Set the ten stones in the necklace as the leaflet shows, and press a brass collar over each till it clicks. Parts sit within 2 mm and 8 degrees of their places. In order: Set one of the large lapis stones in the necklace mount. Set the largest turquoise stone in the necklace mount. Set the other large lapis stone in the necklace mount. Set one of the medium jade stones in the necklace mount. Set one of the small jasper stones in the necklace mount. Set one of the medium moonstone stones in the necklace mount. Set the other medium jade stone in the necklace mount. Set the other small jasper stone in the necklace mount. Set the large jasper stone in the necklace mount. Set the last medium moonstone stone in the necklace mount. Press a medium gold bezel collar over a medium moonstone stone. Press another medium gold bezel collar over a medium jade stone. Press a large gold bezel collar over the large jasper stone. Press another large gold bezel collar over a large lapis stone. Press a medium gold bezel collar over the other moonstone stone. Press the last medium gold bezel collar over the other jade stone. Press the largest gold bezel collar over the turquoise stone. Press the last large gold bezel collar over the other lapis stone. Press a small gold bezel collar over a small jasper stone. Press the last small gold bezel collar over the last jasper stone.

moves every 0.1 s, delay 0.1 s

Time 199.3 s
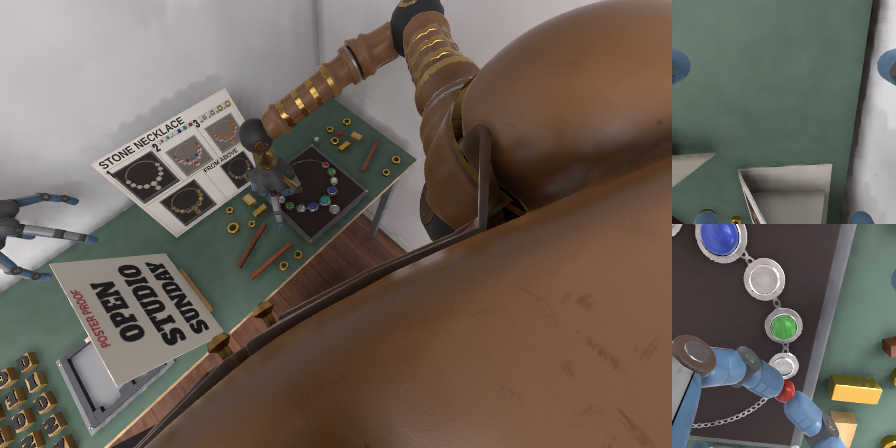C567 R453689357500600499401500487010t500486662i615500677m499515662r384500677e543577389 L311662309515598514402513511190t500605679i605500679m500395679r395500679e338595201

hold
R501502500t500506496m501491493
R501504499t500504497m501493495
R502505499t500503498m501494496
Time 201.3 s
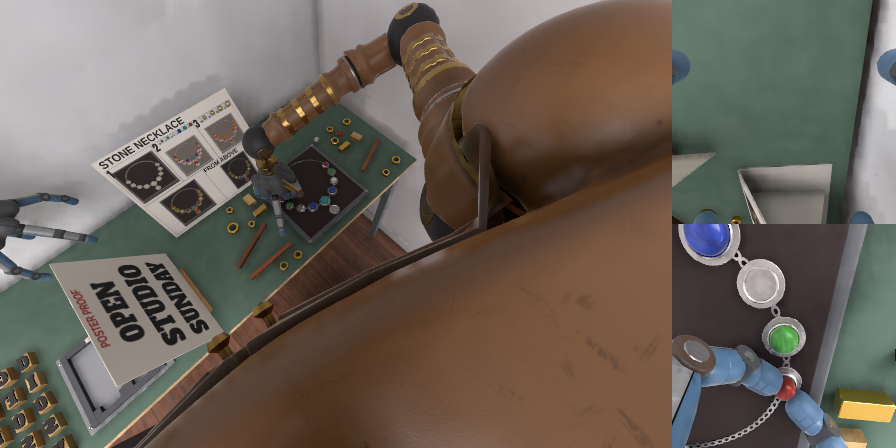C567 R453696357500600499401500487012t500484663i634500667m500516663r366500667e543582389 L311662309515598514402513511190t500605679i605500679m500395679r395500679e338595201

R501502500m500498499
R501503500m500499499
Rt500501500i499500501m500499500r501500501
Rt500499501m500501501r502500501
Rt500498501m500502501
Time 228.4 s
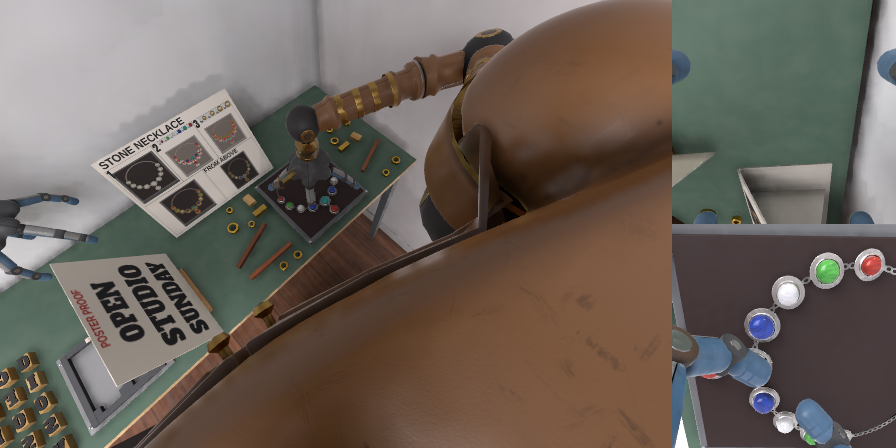C567 R483681360500600500497500600034t500473662i637500665m500527663r354500657e583587379 L310662309515598514402513511190t500605679i605500679m500395679r395500679e338595202

R521499519500483500500i505500496
R521500518500484500500i504500496
R521501517500484499500
R521501516500484499500e511483497
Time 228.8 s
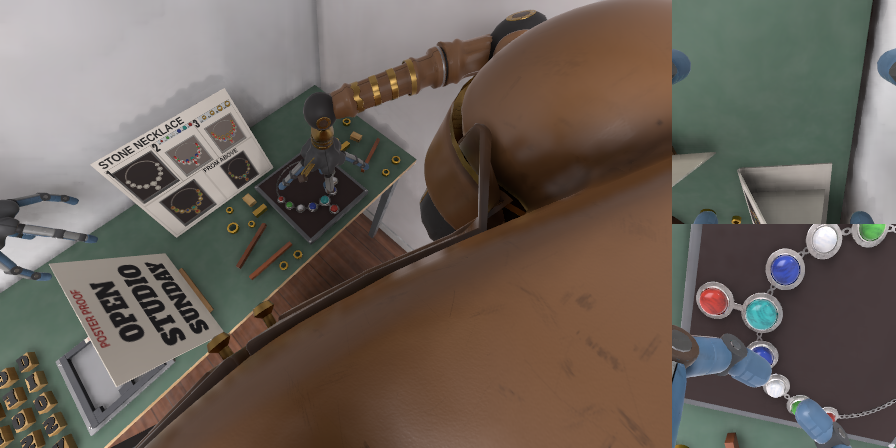C567 R493680368499600500471500596034t500473662i644500660m500527663r354500657e593579377 L310661309515598514402513511190t500605679i605500679m500395679r395500679e338595202

R521500516500483500500e511482496
R521499515500483500500e512485495
R522499513500484500500e513486494
R523499512500484500500e511486494
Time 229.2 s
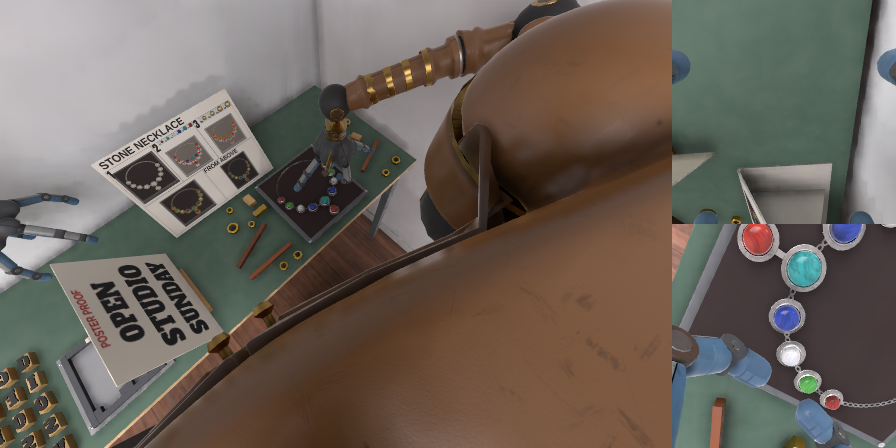C567 R502681376500600499447501585034t500473662i646500658m500527663r354500657e599571374 L310662309515598514401513511190t500605679i605500679m500395679r395500679e338595202

R523500511500483500500e513487493
R524502510500484500500e512487493
R525504508500484500500
R526504507501483500500
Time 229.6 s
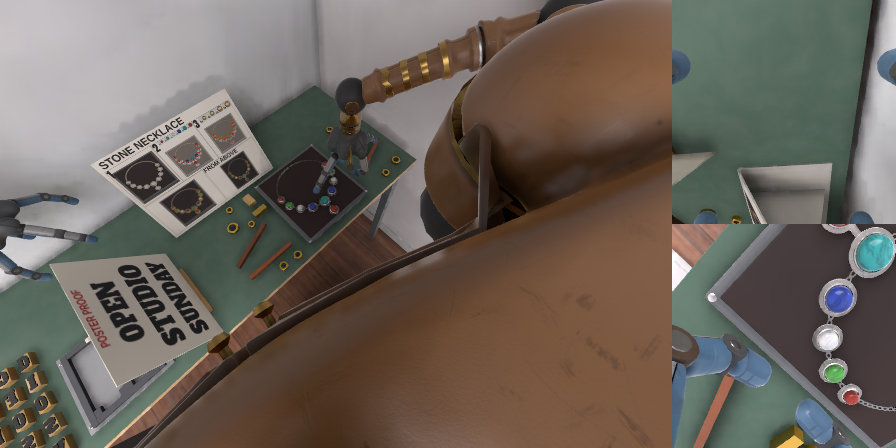C567 R512682381500600499427501568034t500473662i646500658m500527663r354500657e605565370 L310662309515598514401513511190t500605679i605500679m500395679r395500679e338595202

R526505506501483500500
R526507506500484500500
R528508506500484500500
R529508505500484500500
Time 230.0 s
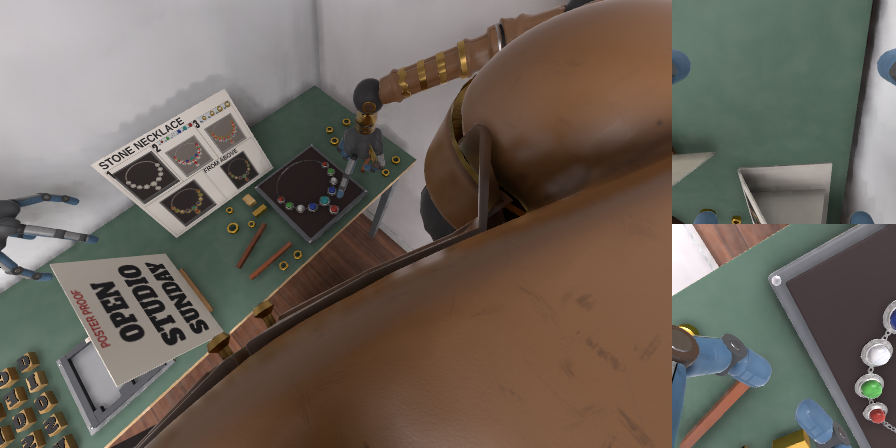C567 R522684384500600500413500549034t500473662i646500658m500527663r354500657e612561365 L310662309515598514401513511190t500605679i605500679m500395679r395500679e338595202

R531509504500484500500e510491491
R533511504500484500500
R534512504500484500500
R533512503501486500500
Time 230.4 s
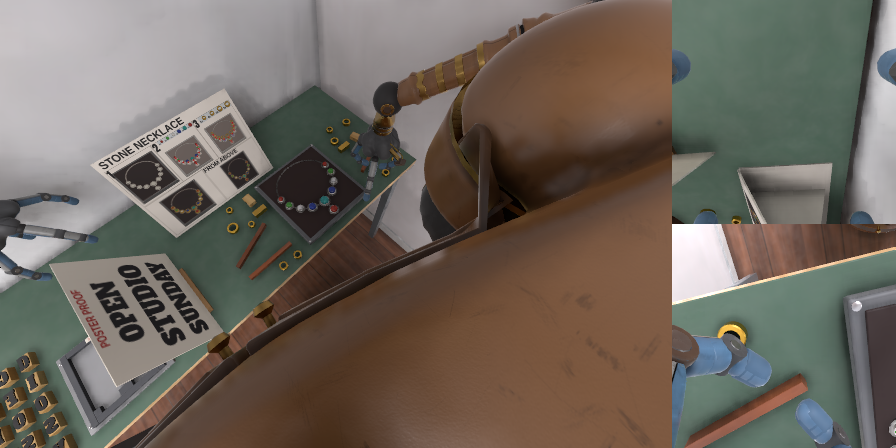C567 R535688386500600499403500525034t500473662i646500658m500527663r354500657e618557360 L310662309515598514401513511190t500605679i605500679m500395679r395500679e338595202

R526510502501491500500
R517506501500495499500
R508502500500498499500
hold
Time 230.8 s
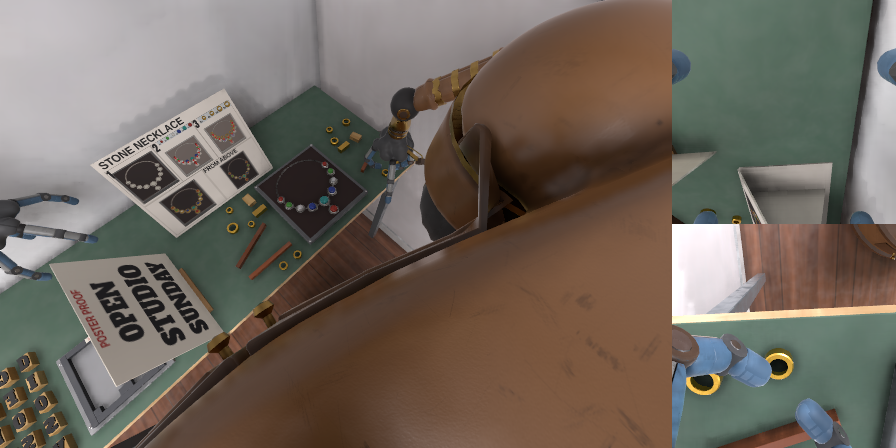C567 R548693388500600500400500507034t500473662i646500658m500527663r354500657e622556355 L310661310515598514401513511190t500605679i605500679m500395679r395500679e337595202

hold
hold
hold
hold
hold
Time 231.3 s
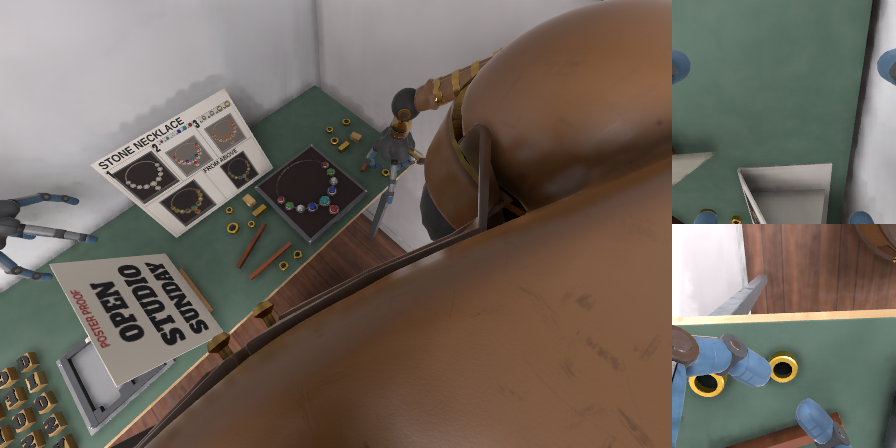C567 R549694388500600500400500506034t500473662i646500658m500527663r354500657e622556355 L310662310515598514401513511190t500605679i605500679m500395679r395500679e338595202

R499499498
hold
hold
hold
R501505500
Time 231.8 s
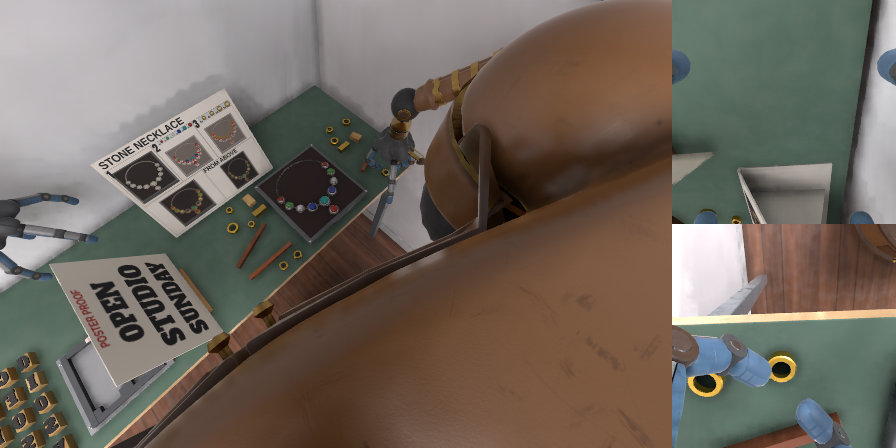C567 R549694388500600500400500506034t500473662i646500658m500527663r354500657e622556355 L310662310515598514401513511190t500605679i605500679m500395679r395500679e338595202

R501512500
R501515500e496511507
R500515500
R500513501
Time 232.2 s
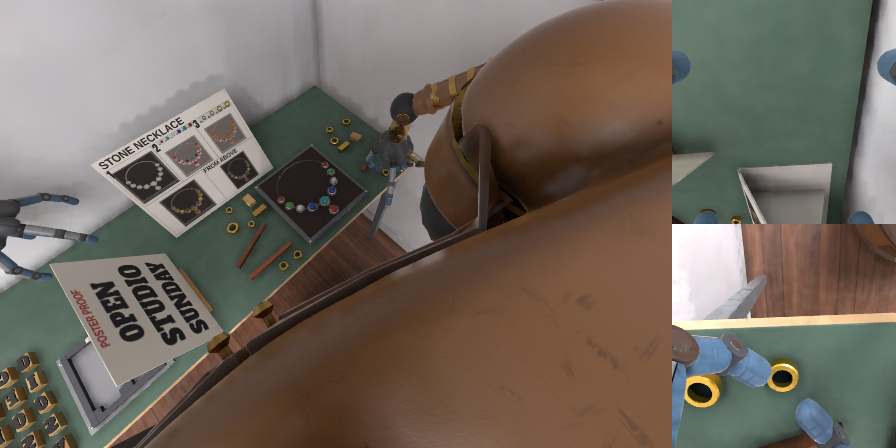C567 R549699388500600499400500506034t500473662i646500658m500527663r354500657e621560356 L310662310515598514401513511190t500605679i605500679m500395679r395500679e338595202

R500511499
R500508498
R501504499
R501501500
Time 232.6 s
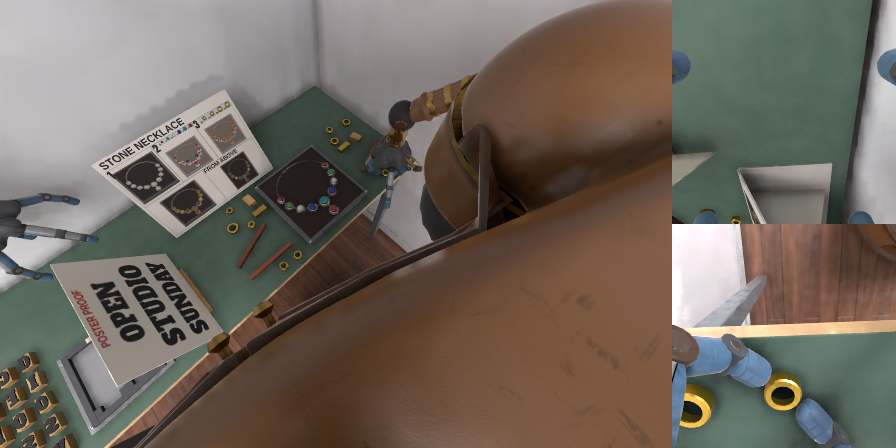C567 R549704388500600499400500506034t500473662i646500658m500527662r354500657e621564357 L310662310515598514401513511190t500605679i605500679m500395679r395500679e338595202

Rt500502501m500498501
Rt500504501m500496501
hold
Rt500504501m500496501
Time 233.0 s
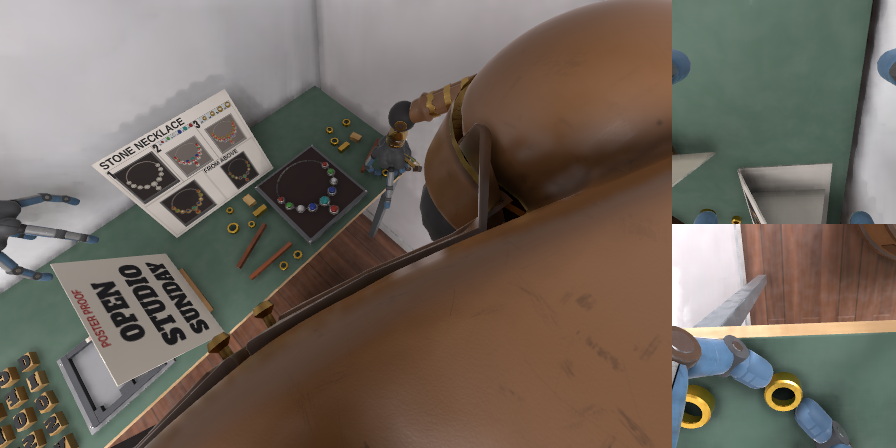C567 R549704389500600500400500506030t500475662i646500658m500525662r354500657e621565357 L310662310515598514401513511190t500605679i605500679m500395679r395500679e338595202

Rt500504501m500496501
R500502499t500500499m500499500
Rt500501498i495500504m500496497r505500504
Ri492500506r508500506
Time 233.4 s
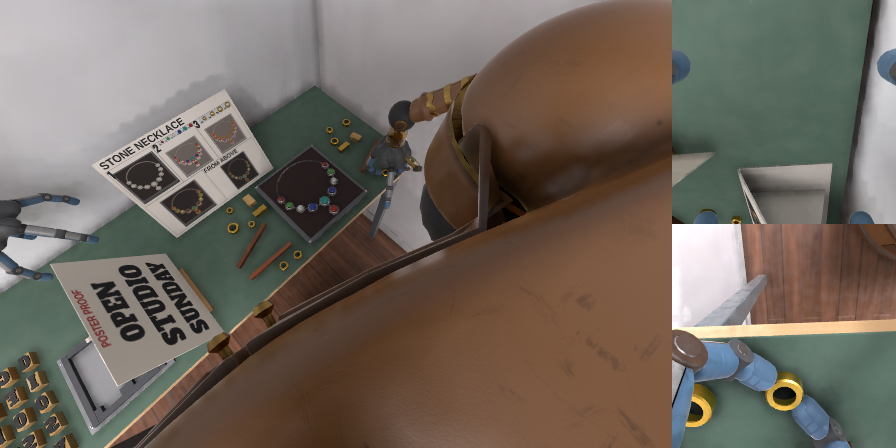C567 R549704389500600500400500506024t500478663i646500658m500522663r354500657e621564357 L310662310515598514401513511190t500605679i605500679m500395679r395500679e338595202

Rt500503499i492500506m500496498r508500506
Ri492500506r508500506
Ri493500505r507500505
Ri493500505r508500505
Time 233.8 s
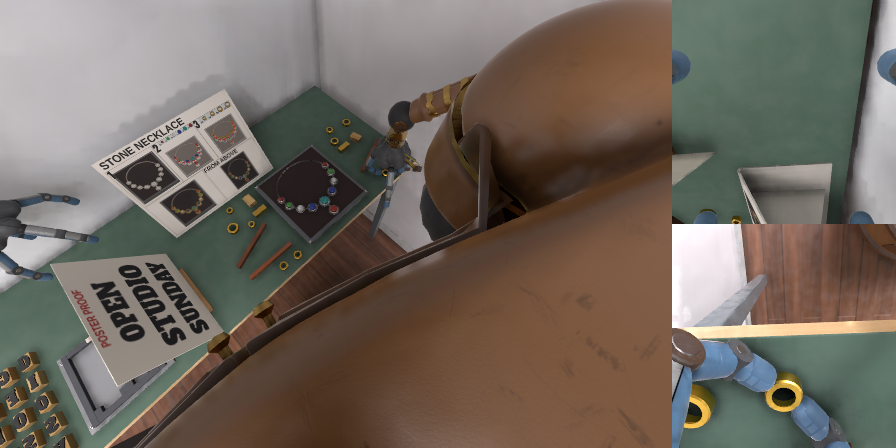C567 R549704389500600500400500506024t500478662i637500664m500522662r361500663e621565357 L310662310515598514401513511190t500605679i605500679m500395679r395500679e338595202

Ri493500505r508500505
R501500498t500503498i493500504m499495497
R501494498t500506496i493500504m499491494r505500504
R500485498t500508495i493500504m500488492r506500504
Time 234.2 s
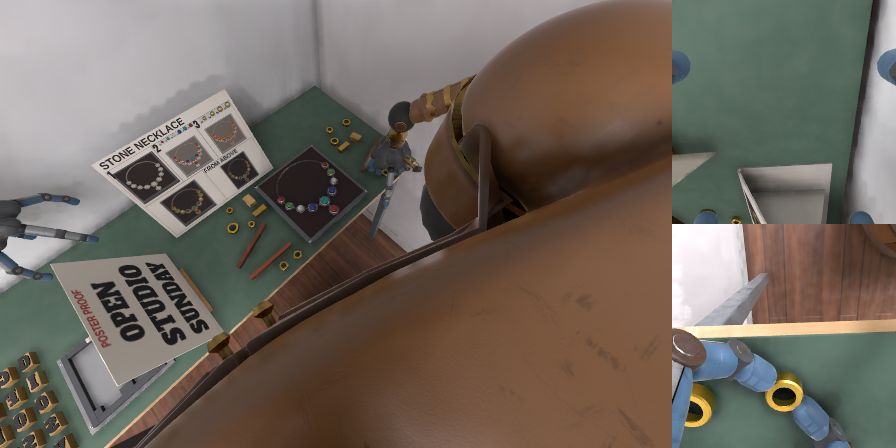C567 R549704389501600501400500506024t500478662i628500670m500522662r364500665e621565357 L310662310515598514401513511190t500605679i605500679m500395679r395500679e338595202

R499475498499499500500i494500504r506500504
R496469498499498500500i493500504r507500504
R486471494499497500500i494500503m500488493r507500504e493479506
R475478490500495500500r506500504e487486512
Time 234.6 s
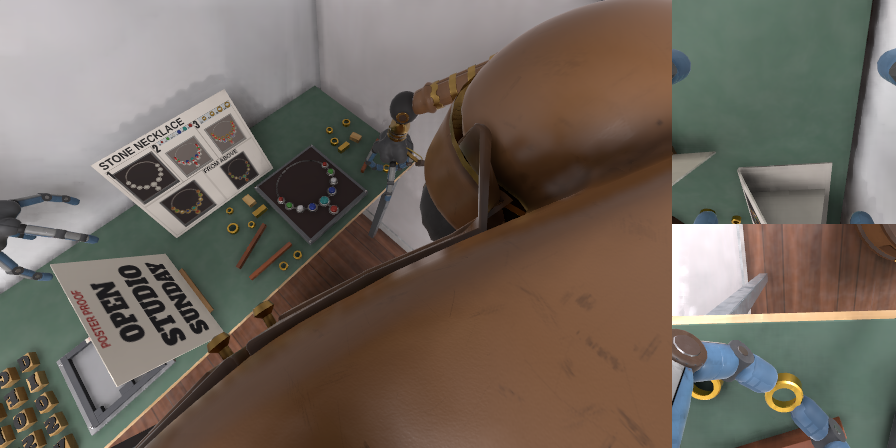C567 R548694388500600500400500504022t500479662i620500675m500521661r372500670e622557356 L310662309515598514401513511190t500605679i605500679m500395679r395500679e338595202

R464486487500493500500r505500503e480495519
R457493485499491500500r506500503
R454499484499490500500i499500500r507500503
R453502483500489501500
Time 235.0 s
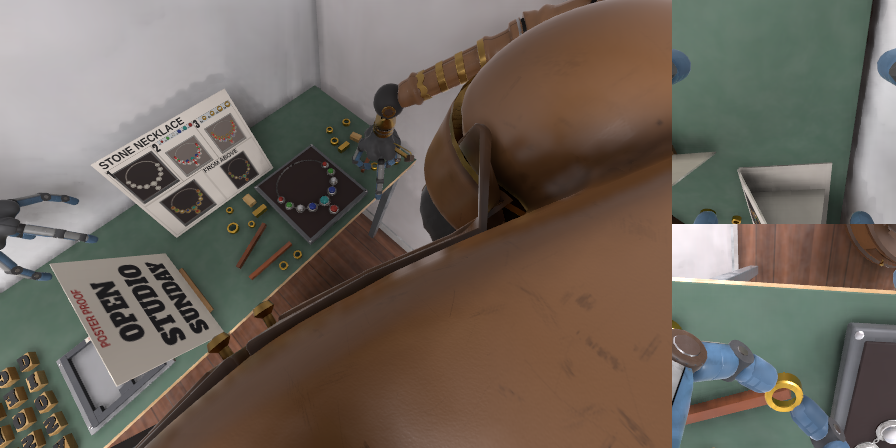C567 R533687383501600500400500494022t500479662i617500677m500521661r379500674e614554363 L310662310515598514401513511190t500605679i605500679m500395679r395500679e338595202

R454502485500490501500e463514526
R454501487500491500500e458511527
R457501492500492500500
R463502497500494501500
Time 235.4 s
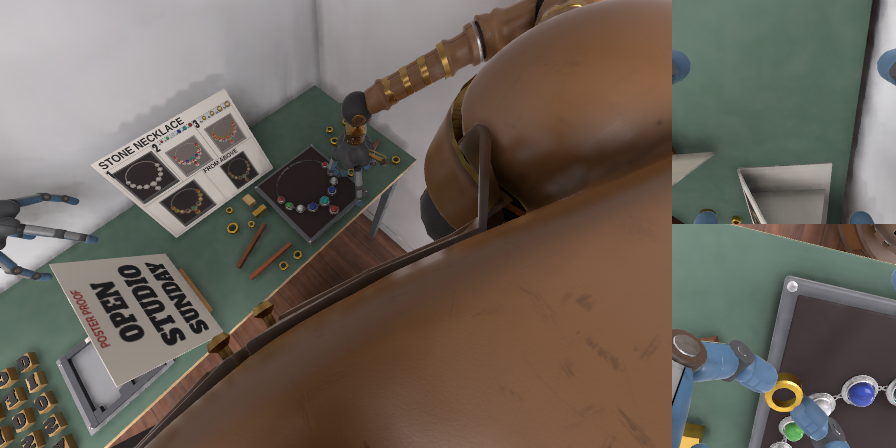C567 R512688377500600499402500478022t500479662i616500677m500521661r384500676e598559375 L310661309515598514401513511190t500605679i605500679m500395679r395500679e338595202

R474502499500496501500
R485502499
R494501499
hold
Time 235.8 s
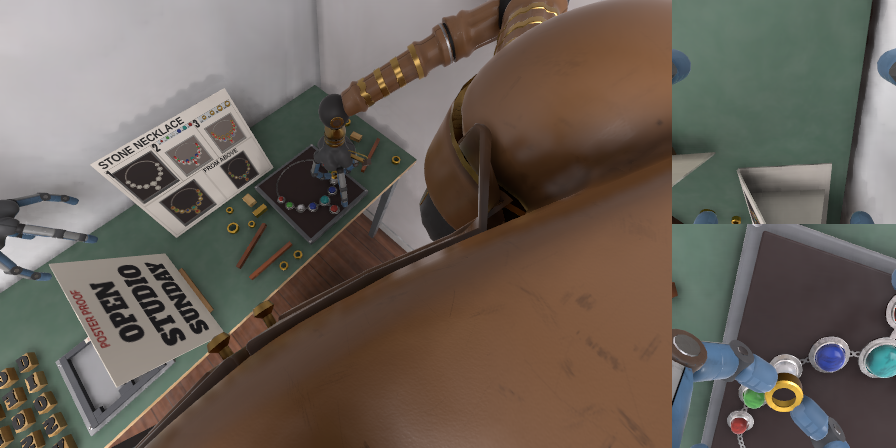C567 R500689376500600499404500472022t500479662i616500677m500521661r384500676e588563380 L311661309515598514401513511190t500605679i605500679m500395679r395500679e338595201

hold
hold
hold
hold
hold
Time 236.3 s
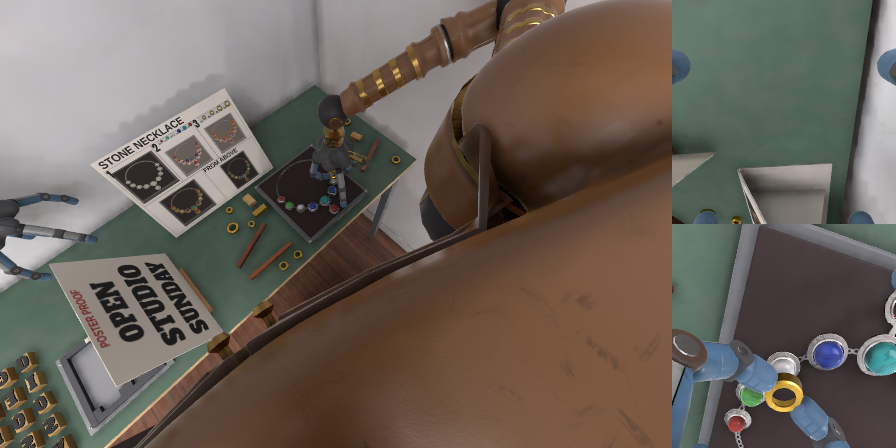C567 R499689376500600499404500472022t500479662i616500677m500521661r384500676e588563380 L310661309515598514401513511190t500605679i605500679m500395679r395500679e338595202

R501500500
hold
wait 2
R500501499t500505496m500492495r501500501
R500503499t500504498m500494497
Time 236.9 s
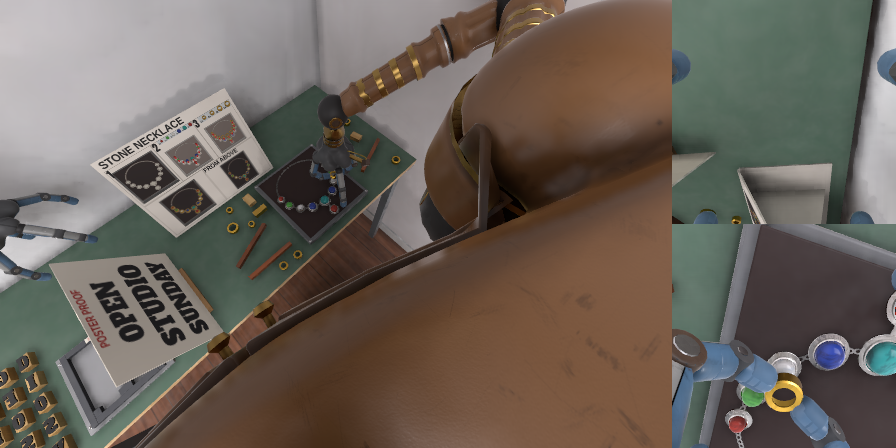C567 R499689377500600499404500472022t500479662i616500677m500521661r384500676e588563380 L310661309515598514401513511190t500605679i605500679m500395679r395500679e338595202

R501504500t500503498m500496498
R501504499t500502499m500497499r499500500
R501504499i503500499r496500499
R501504499t500501499i507500497m500497498r493500497
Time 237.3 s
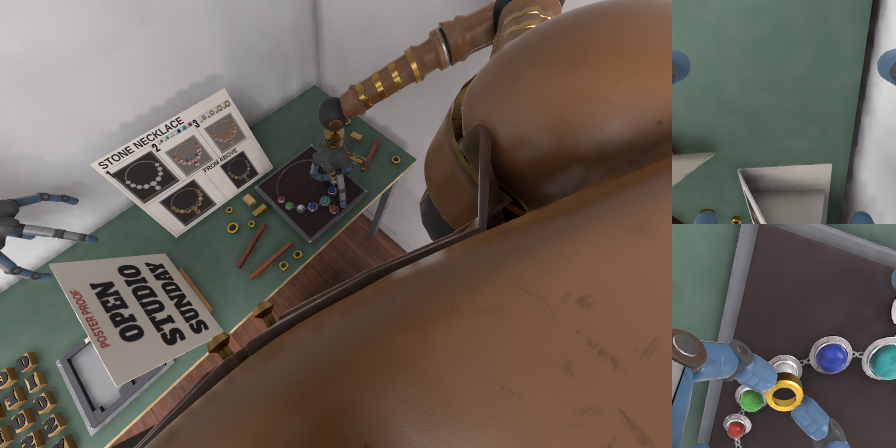C567 R499692377500600499404500472024t500479662i616500677m500522662r384500677e588565380 L310661309515598514401513511190t500605679i605500679m500395679r395500679e338595202

R501504499i509500496m500498498r492500496
R500504499i509500495m500498499r492500495
R500504500t500501499i508500495r492500495
R501504500i507500496r493500496
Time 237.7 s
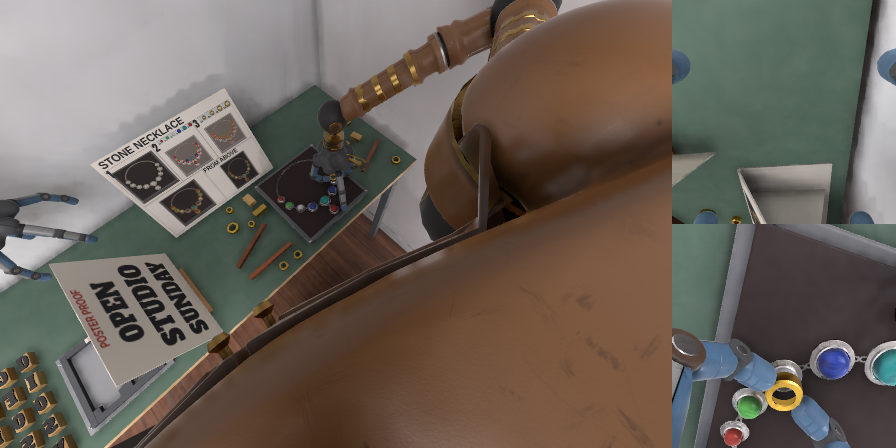C567 R499694377500600499404500472025t500478662i626500672m500522662r375500672e587567380 L310661309515598514401513511190t500605679i605500679m500395679r395500679e338595202

R501504499t500501500i506500496m500498499r494500496
R501504499i505500497r495500497
R501503499
R501502499i503500498r497500498
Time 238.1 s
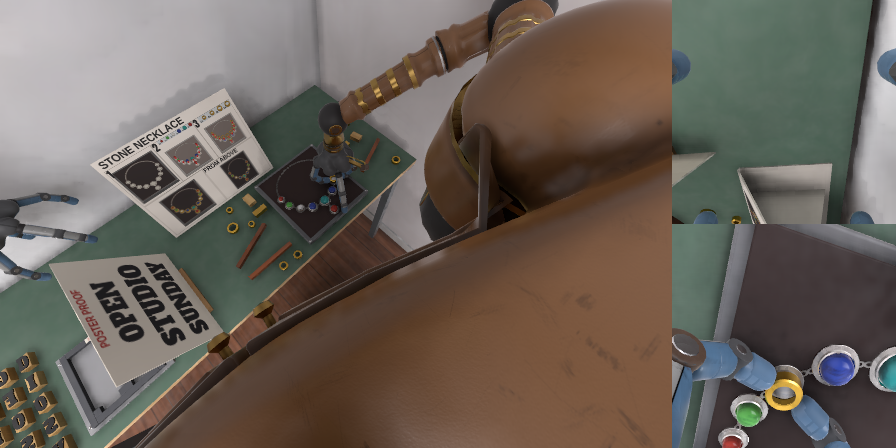C567 R499696377500600499404500472025t500478663i633500667m500522663r367500668e587568380 L310661309515598514401513511190t500605679i605500679m500395679r395500679e338595202

R500502499
Rm500499499
Rt500501500i499500500
R501500500t500499500i499500501m500501500r501500501
Rt500498500m500502500
Rt500497500m500502500
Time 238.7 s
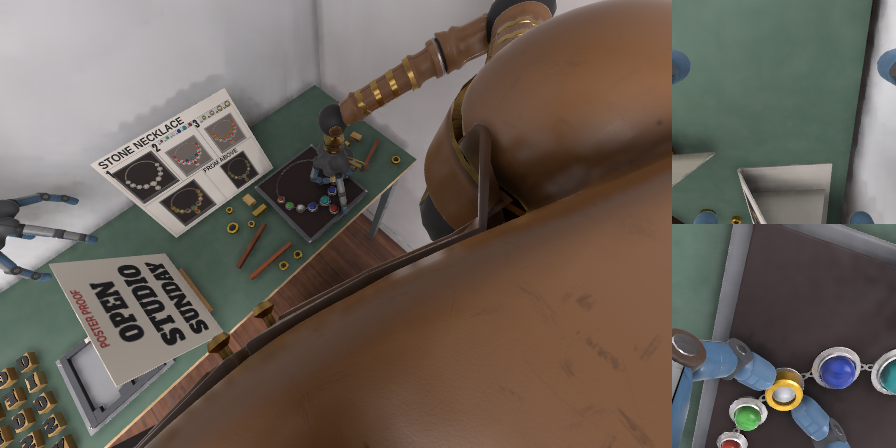C567 R499697377500600499404500472026t500478663i634500666m500523662r365500666e587569380 L310661309515598514401513511190t500605679i605500679m500395679r395500679e338595202

Rm500503500
Rt500498500i503500497r496500497
Ri507500494r492500494
Ri509500493r491500493
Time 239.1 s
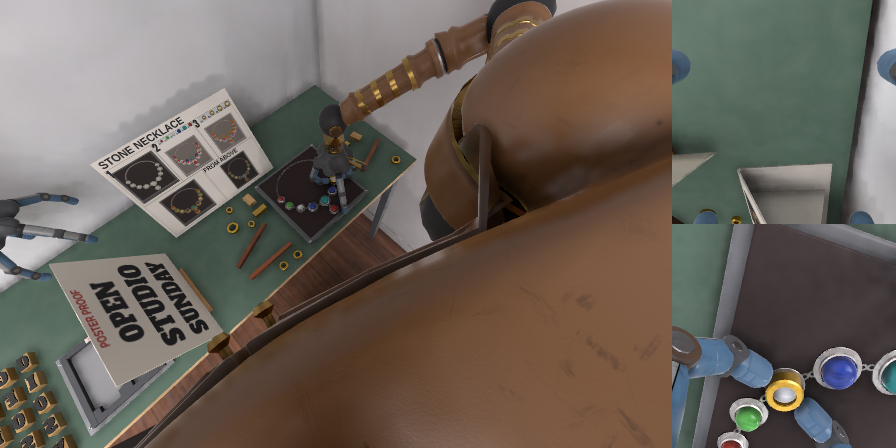C567 R499697377500600499404500472032t500474663i635500666m500526662r364500666e587569380 L310661309515598514401513511190t500605679i605500679m500395679r395500679e338595202

Ri507500495r493500494
Ri505500496r496500496
Ri503500498r497500497
hold
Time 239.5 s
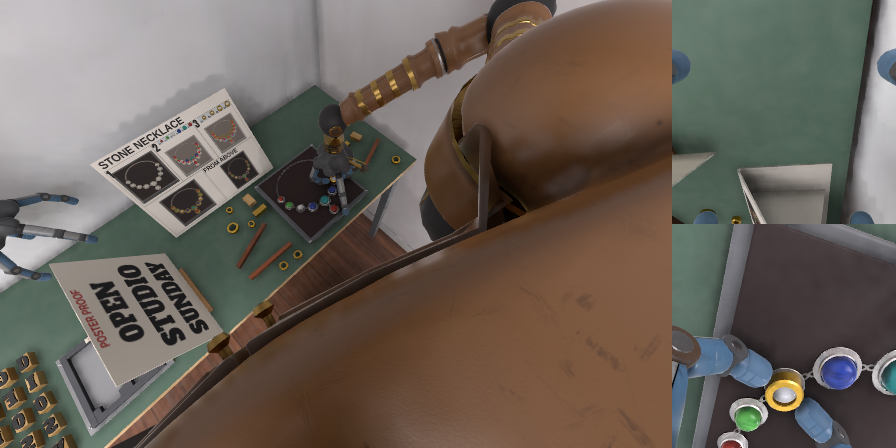C567 R499697377500600499404500472033t500474663i644500659m500526663r356500659e587569380 L310661309515598514401513511190t500605679i605500679m500395679r395500679e338595202

hold
R500495499e494493503
R501490499e496491502
R501490498
R501493498
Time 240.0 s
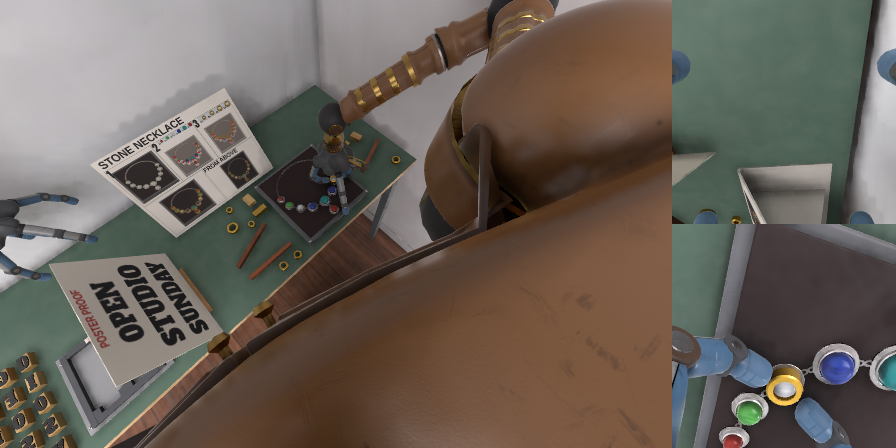C567 R499695377500600500404500472033t500474663i646500658m500526663r355500658e587566381 L310661309515598514401513511190t500605679i605500679m500395679r395500679e338595202

R501496499
hold
hold
Rt500505500m500495500
hold
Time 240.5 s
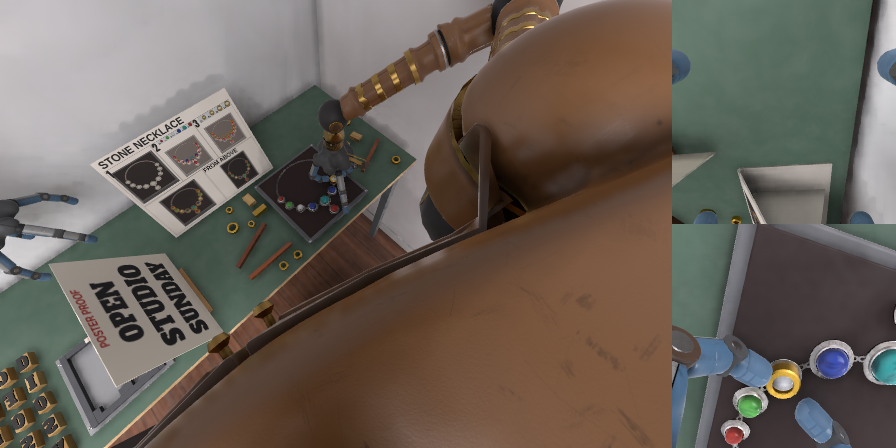C567 R499693377500600499404500472033t500474663i646500658m500526663r355500658e587565381 L310661309515598514401513511190t500605679i605500679m500395679r395500679e338595202

R501499499501500499500t500505500m500495500
Rt500505500m500495500
R501500499500500500500t500505500m500495500
Rt500505500m500495500
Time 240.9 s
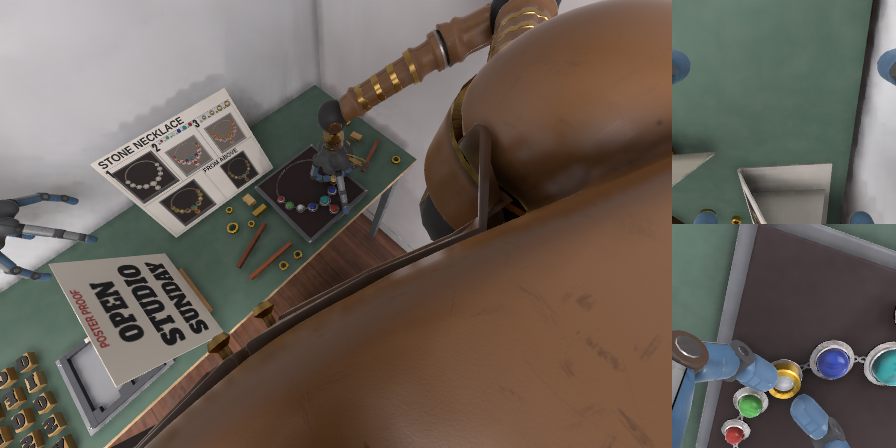C567 R499693377501600500404501472021t500480663i646500658m500520663r355500658e587565381 L310661309515598514401513511190t500605679i605500679m500395679r395500679e338595202

Rt500505500m500495500
Rt500505500m500495500
Rt500502499m500497498
Rt500507495i497500502m500488492r504500504
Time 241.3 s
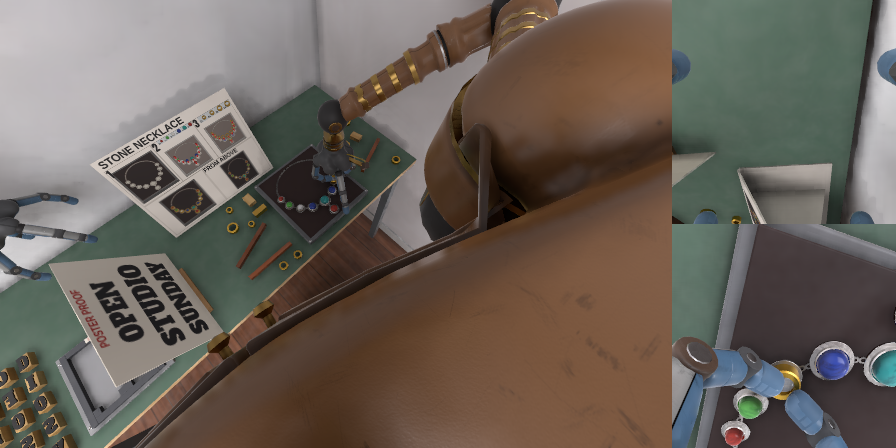C567 R499693376500600500404500472008t500487663i646500658m500514663r355500658e587565381 L310661309515598514401513511190t500605679i605500679m500395679r395500679e338595202

R500501500t500502499i499500500m500497498r500499500
R500505500t500505497i496500503m500493496r505500504
R501508499t500497503i503500498m500504504r498500498
R501509499
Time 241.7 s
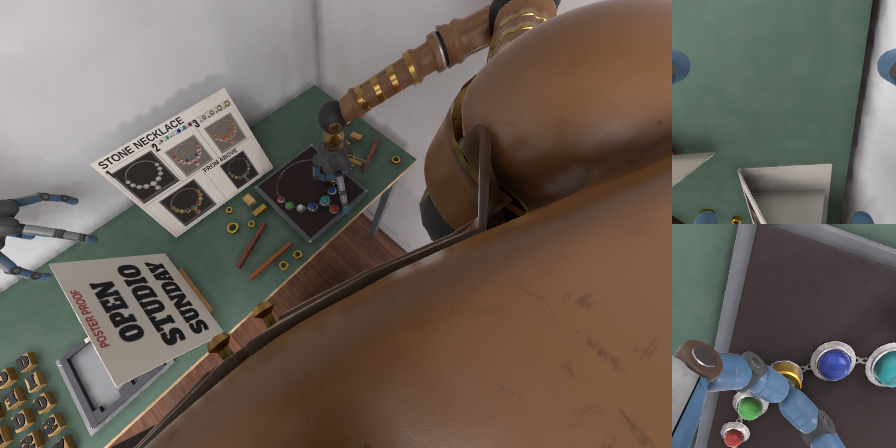C567 R499694377500600500404500472000t500491660i643500659m500508659r357500660e586566381 L310661309515598514401513511190t500605679i605500679m500395679r395500679e338595202

R501511499
R501513499t500495505m500505505
R501514499t500497504i499500501m500502503r500500501
Rt500502501i496500503m500496499r506500505
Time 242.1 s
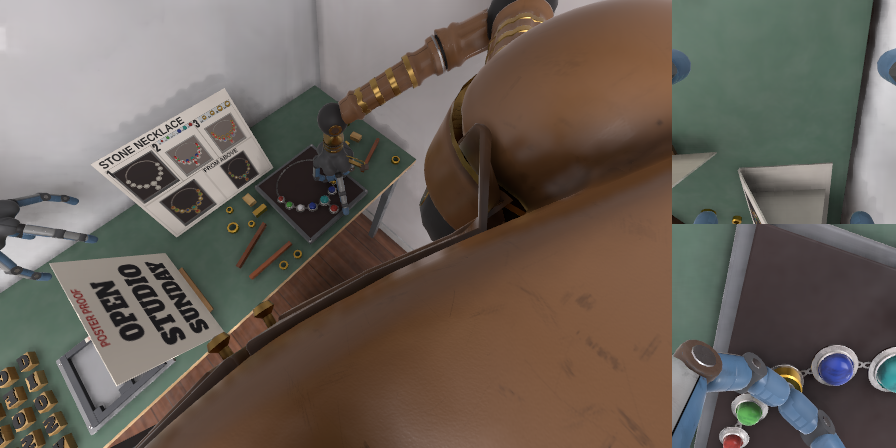C567 R499695377500600500404500472000t500491658i646500657m500508657r355500658e586568382 L310661310515598514401513511190t500605679i605500679m500395679r395500679e338595203

R501509499t500501502m500497501r506500505
R501503499t500498504i499500500m500502503r502500501
R500497499t500492506i503500498m500509506r497500498
R501492499t500491506i504500497m500511506r494500495
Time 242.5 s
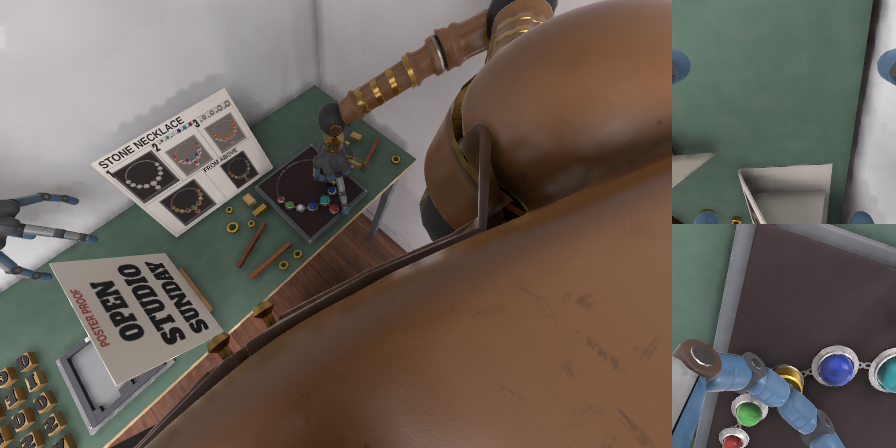C567 R499695377501600500404501472000t500491657i642500660m500507657r363500666e586567381 L310661310515598514402513511190t500605679i605500679m500395679r395500679e338595202

R501491499t500491505
Rr494500494
Rt500499500
hold
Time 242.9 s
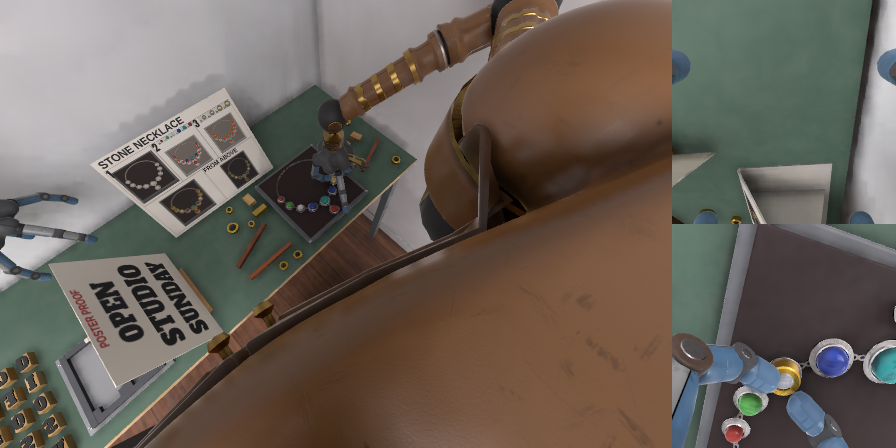C567 R499692377500600500404500472016t500482664i647500657m500517663r358500661e587566381 L311661309515598514401513511190t500605679i605500679m500395679r395500679e338595202

hold
R501499507t500495500m500505500
R500498516t500491500m500509500
R500494526500501500500e496493502
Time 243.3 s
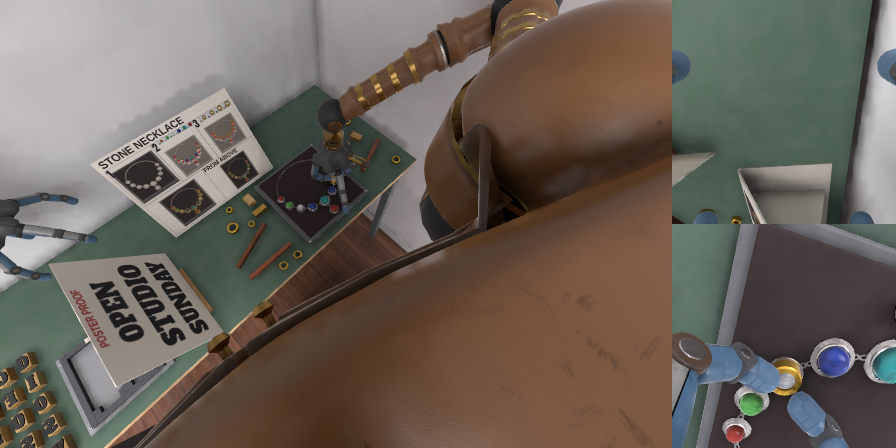C567 R499692378500600500404500472018t500481663i646500657m500519663r354500657e587565381 L310661309515598514401513511190t500605679i605500679m500395679r395500679e338595202

R499488535500503500500e494488503
R500483541500503500500
R500481543500503500500
R500485546501504501500
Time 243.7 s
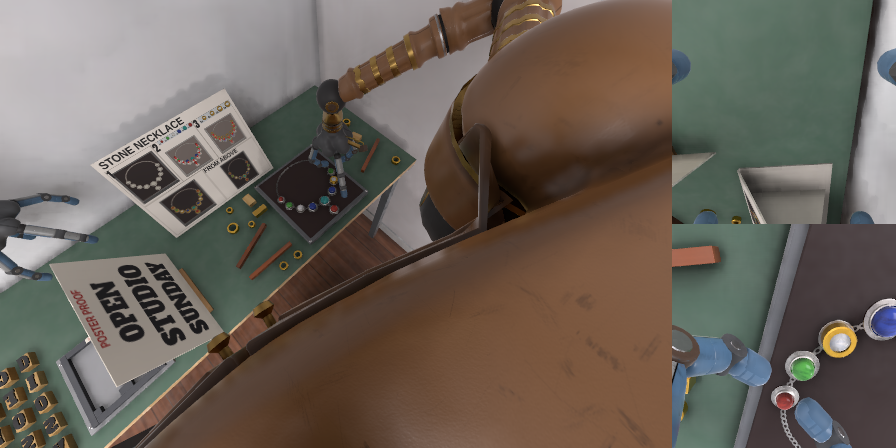C567 R499688393501600499403500475034t500473663i646500657m500526663r354500657e586561381 L311662309515598514402513511190t500605679i605500679m500395679r395500679e338595202

R499493547501505501500e490503504
R498500549501505500500e484507507
R497505549501504500500e482513507
R497509547501504500500e480517507
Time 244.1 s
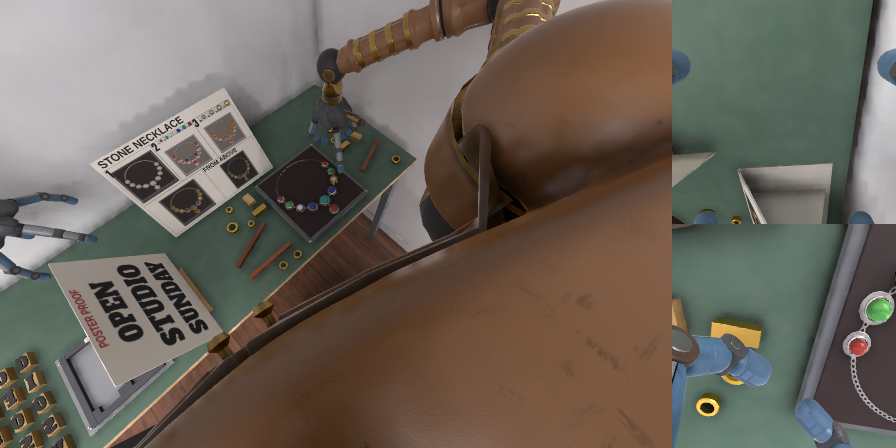C567 R498684415500600500402500482034t500473663i646500657m500527663r354500657e583560382 L310661309515598514401513511190t500605679i605500679m500395679r395500679e338595202

R497513545501504500500e477521507
R497514540501503500500e475521507
R496516533501502500500e475522506
R496512524e480517504
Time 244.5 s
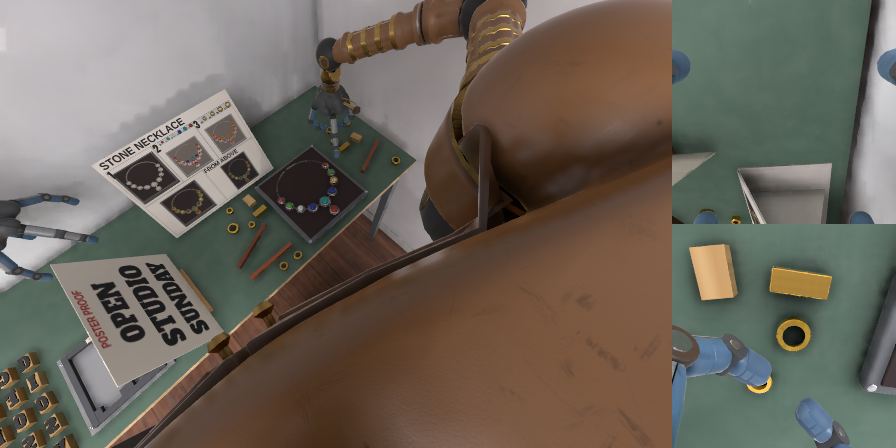C567 R497690435500600499401500487034t500473663i646500657m500527663r354500657e574569385 L311662309515598514401513511190t500605679i605500679m500395679r395500679e338595201

R497507514502501500500
R499502505
R501500500
hold
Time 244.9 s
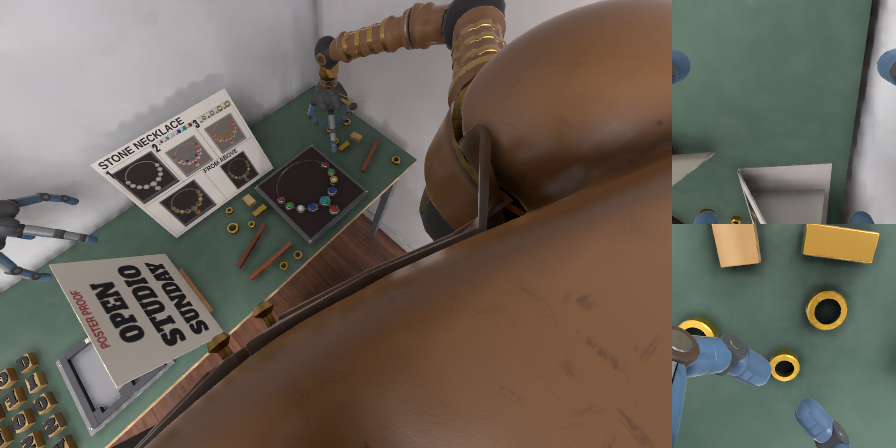C567 R496694442500600499401500489034t500473663i646500657m500527663r354500657e569573386 L311662309515598514401513511190t500605679i605500679m500395679r395500679e338595201

hold
R500506499
R500512499
R500515499
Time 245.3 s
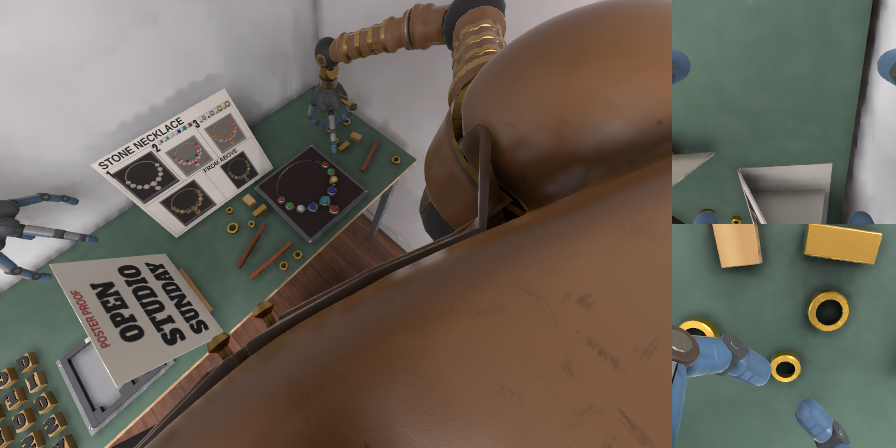C567 R496695443500600500401500489034t500473663i646500657m500527663r354500657e569574386 L311661309515598514401513511190t500605679i605500679m500395679r395500679e338595201

R500514499
R500513498
R500511498e492508500
R501507499e492505501
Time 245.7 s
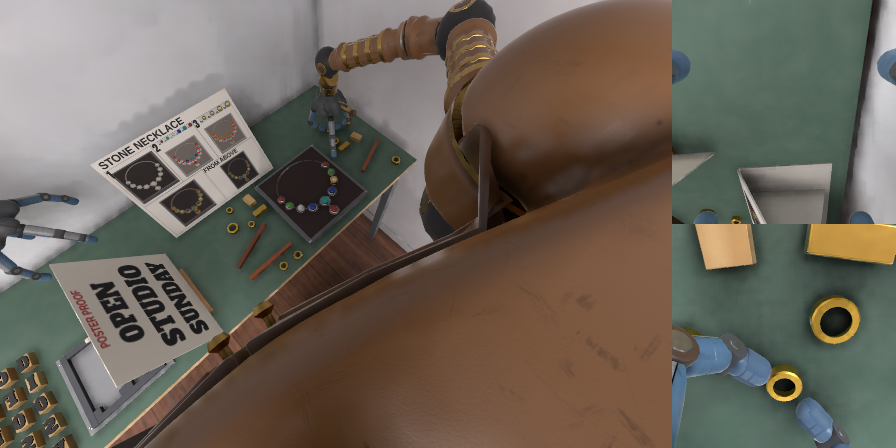C567 R496701442500600500401500489034t500473663i646500657m500527663r354500657e568579386 L311662309515598514401513511190t500605679i605500679m500395679r395500679e338595201

R501504500
hold
R501502499m499501501
Rt500502501m499498501
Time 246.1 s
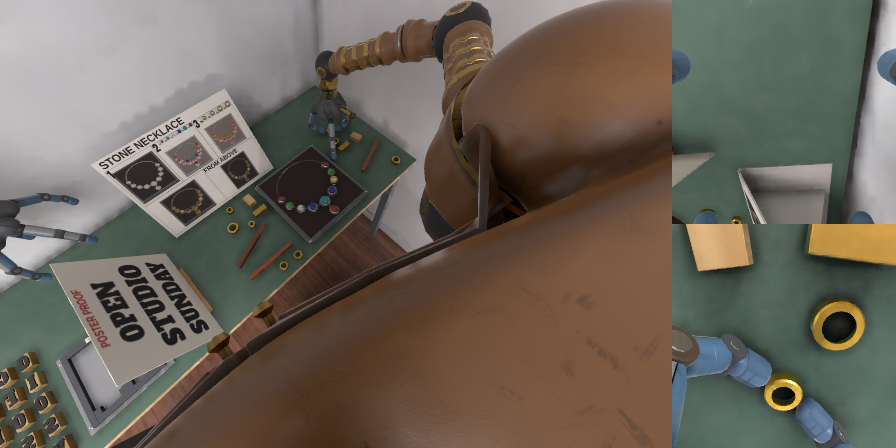C567 R495704443500600500401500489033t500473662i646500657m501526662r354500657e566580386 L311662309515598514401513511190t500605679i605500679m500395679r395500679e338595202

Rt500504501m499496501
Rt500504501
Rt500504500m500496500
Rt500499500m500499500
Rt500501499i498500502m500497498r502500502
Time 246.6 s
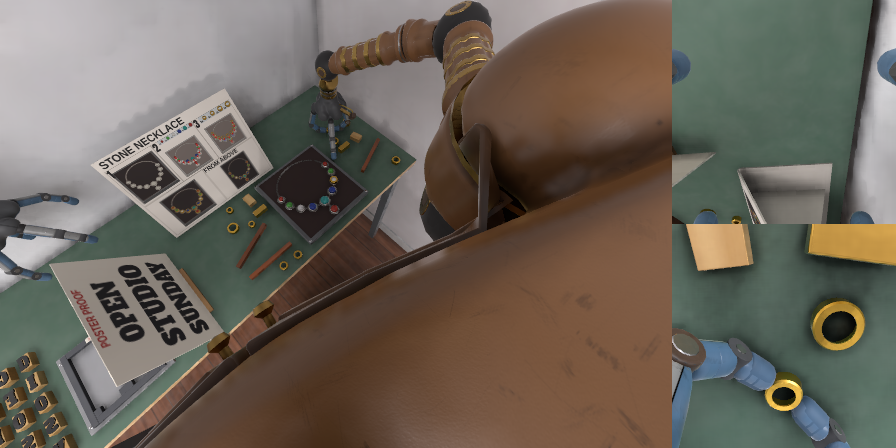C567 R495704443500600500401500489026t500477663i646500657m500523663r354500657e566580386 L311662309515598514401513511190t500605679i605500679m500395679r395500679e338595202

Rt500502498i494500505m500496497r505500504
Ri491500507m500496498r507500506
Ri492500506r508500506
Rt500502500i492500506m500497499r508500506
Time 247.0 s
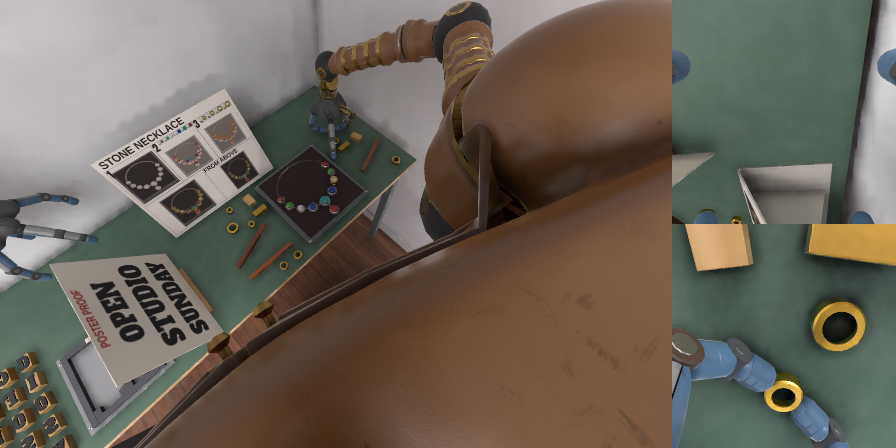C567 R495704442500600500401500489025t500478661i641500662m500522661r359500661e566580386 L311662309515598514401513511190t500605679i605500679m500395679r395500679e338595201

Ri492500506r508500506
R501500499t500503499m500496498r508500505
R501494499t500506497i492500506m500491495r508500505
R501485499t500508495i492500506m500488493r508500505
R501472498t500507495i492500505r507500504
